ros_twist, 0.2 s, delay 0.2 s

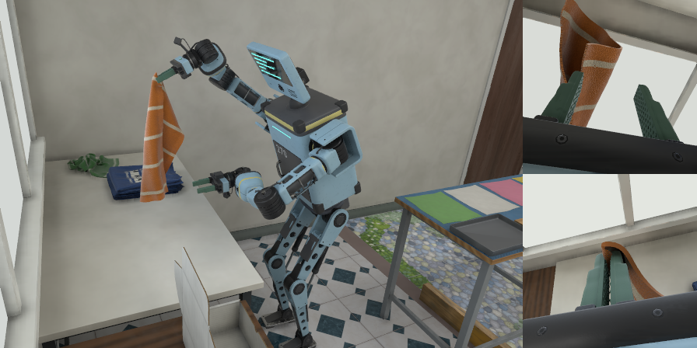R 651 -54 1439, 88 -1 -47, -2 -100 -2, 4. L 517 -16 990, 100 -1 -9, 1 100 -2, 58. Base. Camera 997 1517 1769, -41 -82 -40, -90 43 6

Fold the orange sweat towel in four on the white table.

right_twist: {linear: {x: 0.000, y: 0.000, z: 0.000}, angular: {x: 0.00, y: 0.00, z: 0.00}}
right_gripper: {position: 0.000}
left_twist: {linear: {x: 0.000, y: 0.000, z: 0.000}, angular: {x: 0.00, y: 0.00, z: 0.00}}
left_gripper: {position: 0.058}
cmd_vel: {linear: {x: 0.000, y: 0.000}, angular: {z: 0.00}}
